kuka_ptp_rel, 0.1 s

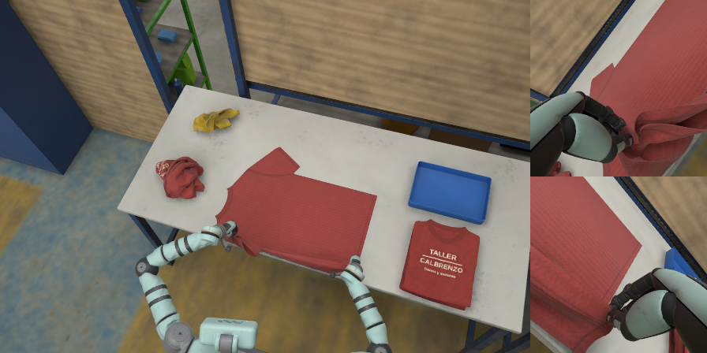R joints 76 73 -53 96 87 -79 66, 624 -297 916, 1 -1 -100, 100 0 1, 0, tips 14 41 101, 19 48 106, 3 44 104. L joints 87 73 -51 107 100 -92 72, 578 220 1003, 1 0 -100, -98 17 -1, 0, tips 17 -41 102, 19 -51 106, 5 -43 103. Torso joints 157. Base. Camera -87 -359 2877, 45 25 -86, 34 -93 -9

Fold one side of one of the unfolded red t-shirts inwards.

R: PTP_REL {A1 -0.07, A2 0.50, A3 0.11, A4 0.77, A5 0.05, A6 -0.07, A7 0.40}
L: PTP_REL {A1 0.08, A2 0.41, A3 0.10, A4 0.68, A5 0.16, A6 -0.12, A7 0.42}
SET_base({forward 20.5, left 0.0, turn_left 0.01})
